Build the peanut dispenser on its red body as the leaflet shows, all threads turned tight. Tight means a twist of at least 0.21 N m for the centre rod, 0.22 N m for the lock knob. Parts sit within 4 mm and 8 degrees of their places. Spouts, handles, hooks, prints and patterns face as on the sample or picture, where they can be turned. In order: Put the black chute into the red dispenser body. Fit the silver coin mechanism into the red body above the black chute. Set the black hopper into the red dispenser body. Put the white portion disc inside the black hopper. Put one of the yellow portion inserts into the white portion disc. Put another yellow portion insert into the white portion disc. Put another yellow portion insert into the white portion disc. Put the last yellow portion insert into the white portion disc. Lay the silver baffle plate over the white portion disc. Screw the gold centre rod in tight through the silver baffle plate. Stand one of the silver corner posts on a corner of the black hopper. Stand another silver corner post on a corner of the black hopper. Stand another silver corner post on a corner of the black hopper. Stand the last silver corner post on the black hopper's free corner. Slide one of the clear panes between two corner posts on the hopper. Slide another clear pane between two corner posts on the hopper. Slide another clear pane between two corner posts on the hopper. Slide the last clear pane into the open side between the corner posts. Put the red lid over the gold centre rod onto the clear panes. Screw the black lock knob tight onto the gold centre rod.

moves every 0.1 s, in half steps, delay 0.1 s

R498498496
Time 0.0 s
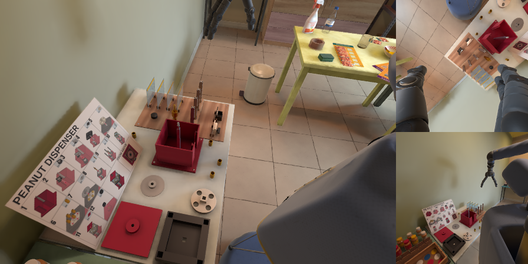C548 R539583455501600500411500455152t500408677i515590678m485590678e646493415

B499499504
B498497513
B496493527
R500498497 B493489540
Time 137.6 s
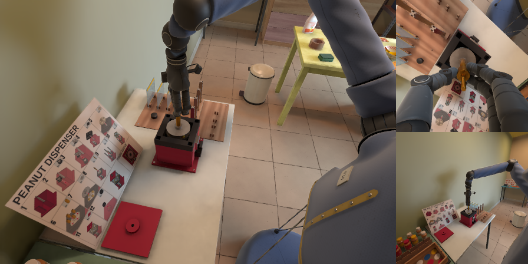C548 R494633403501600500527500404016t500480677i515519678m485518678e590526454

R506500497500600500500e491524516
R504500496500598500500
R505500494500598500500
R505500494501594499500e491522510
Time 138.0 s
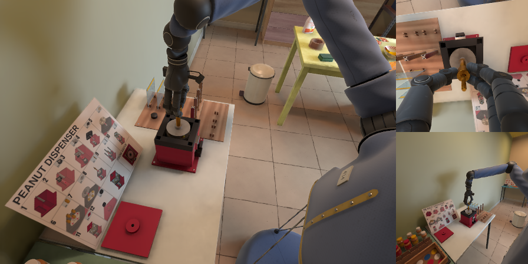C548 R494633403500600500456500410016t500480677i515519678m485519678e589531457

R503500494501594499500e492514506
R504500493500592500500e500494494
R503500494500594500500e503492494
R503500494500596500500
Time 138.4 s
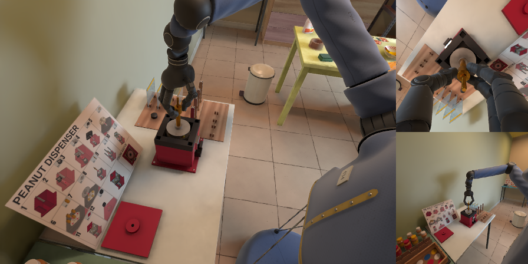C548 R495633403500600500408500460016t500480676i515520678m485519678e588533458

R501500493500596500500e491520510
R501500493500596500500
R501500493500572500500
R501500496500534500500
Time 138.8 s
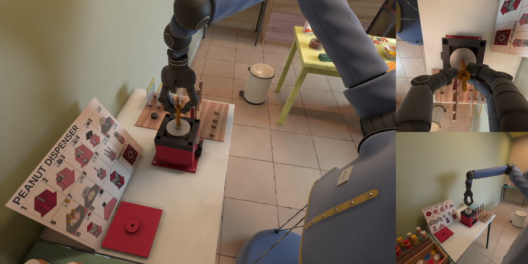C548 R495633402500600500404500528016t500480676i515520678m485519678e587535459

hold
hold
R501498496t500507497i500494498m500495498e503490494
R500496497500494500500t500502499i500498499m500498499e508478488
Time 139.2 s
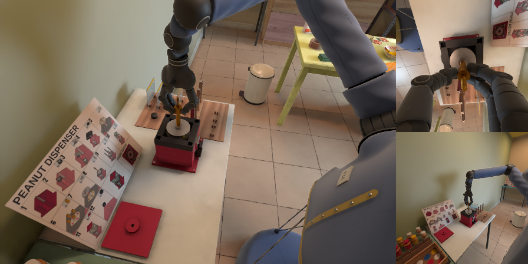C548 R495633402500600500407500536016t500480676i515520678m485519678e587536460

R500496497500480500500t500499500i500501500m500501500e509474484
R500496497500464500500t500498500i500502500m500503500
R500496497500438500500t500497500i500503500m500504500
R501498499500414500500i500503500
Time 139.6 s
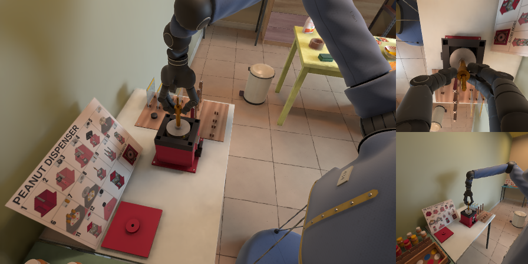C548 R494633402500600500401500517021t500478677i515521678m485521678e588531457

R501498499500404500500i500501500
R501496499500404500500t500499500
R500496500500402500500t500499500e505482488
R500498500500400500500t500499500i500501500
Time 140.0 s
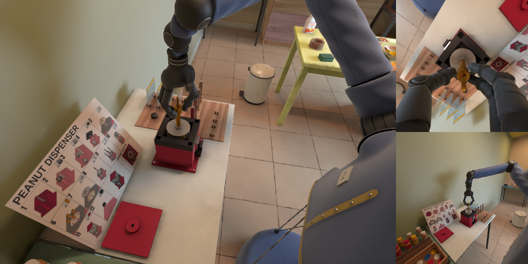C548 R494633402500600500414500449024t500476677i515523678m485523678e589529456

R499498499500402500500i500501500e506480484
R499498499501402501500
R497496497501402501500e505478483
R500496497500402500500
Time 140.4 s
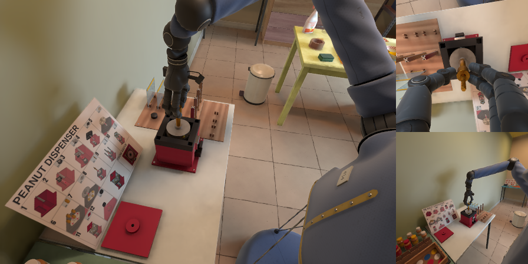C548 R494633403500600500470500405026t500475677i515524678m485523678e591524452

R500496497500402500500e505478480
R498498496500402500500
R498496496500402500500
R499496499501402501500e505476477
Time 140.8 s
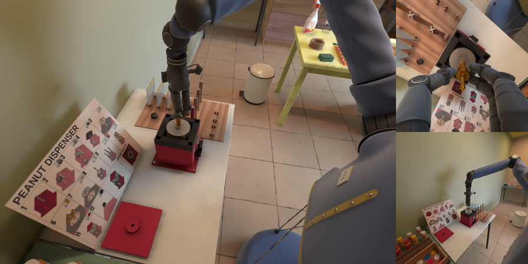C548 R494633402501600500542500409026t500475677i515524678m485523678e592519448

R498498496501398501500
R500496494500398500500e504476471
R500498494500398500500
R500496494500398500500
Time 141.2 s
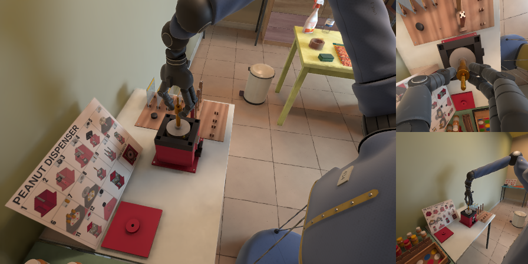C548 R493633402501600500593499462026t500475677i515524678m485523678e594513442

R501496496501398501500e506474470
R501496496501398501500
R503496494500398500500e506476467
R503498494500398500500
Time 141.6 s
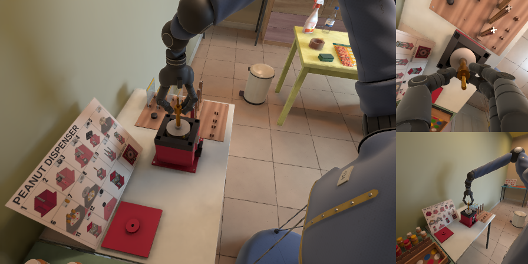C548 R493633402500600501593499537026t500475677i515524678m485523678e595507435

R501498496500398500500
R503498497500398500500e504476466
R504496496500398500500
R504496496500398500500
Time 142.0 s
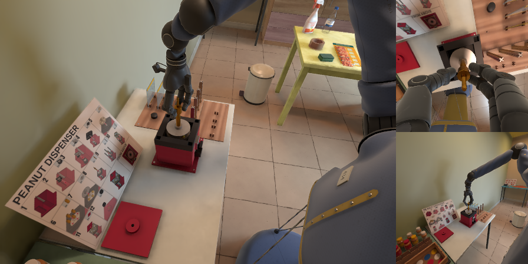C548 R493633401501600500541500591026t500475677i515524678m485523678e597501427

R503496497500398500500e504480460
R503498500500398500500
R503496497501398501500
R503496497500406500500e500488476
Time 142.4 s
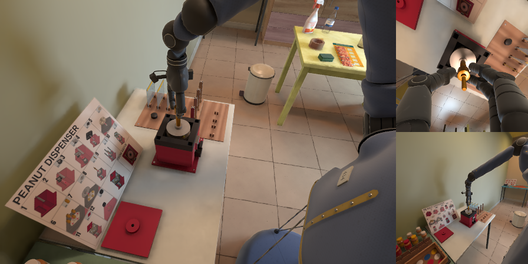C548 R494633401500600501459500591026t500475677i515524678m485523678e598495415

R503496497500438500500
R503498500500476500500
R501498499
R500498497
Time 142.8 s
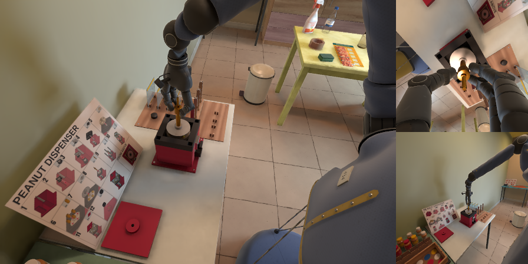C548 R494633402501600500435500576026t500475677i515524678m485524678e599494413

Rt500503500i500497500m500497500
R501500496500502500500t500505500i500496500m500495500e494510516
R503500497500506500500t500505500i500496500e494514527
R501500499500518500500t500505500i500496500m500501500e493522540
R500500497500532500500t500502499i500499499m500498499e490532556
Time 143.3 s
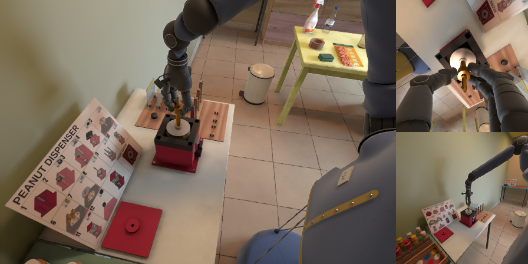C548 R494634401501600500437500578020t500479677i515521678m485521678e598495416

R500500497500560500500t500510496i500494498m500492497e484550580
R500498497500588500500t500516493i500489496m500485495
R499498499500602500500t500519492i500486495m500484495
R498498496501602499500
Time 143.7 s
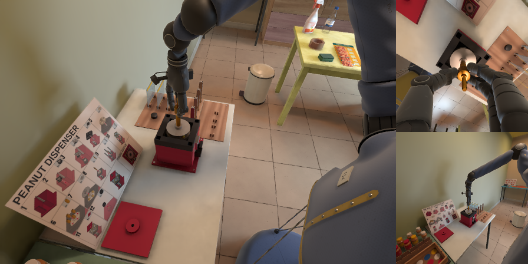C548 R494634401500600500475500597017t500480676i515519677m485520678e597503430

R500498497501602499500
R500498497500604500500
R501498499500604500500e487530532
R501498499500602500500
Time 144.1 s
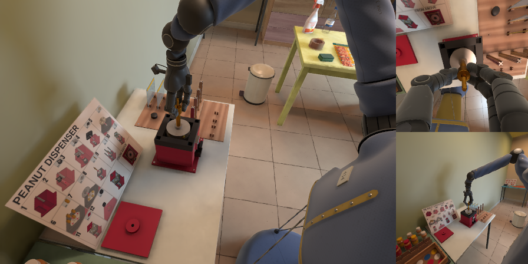C548 R493634401500600500549500587016t500481676i515519677m485519678e595510438

R501498499501602499500
R501498499500602500500e487530526
R501498499500602500500
R503498500500602500500
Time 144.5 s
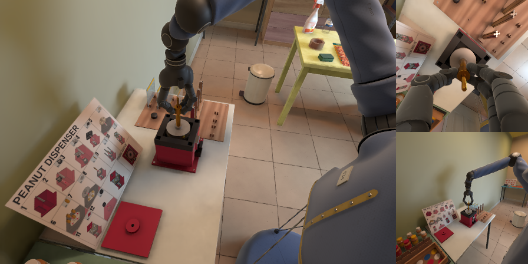C548 R493634402500600500596500529015t500481676i515519677m485519678e593515444

R503498500500602500500e487528523
R504498498500600500500
R503498497501600499500
R504498498501598499500e487526518
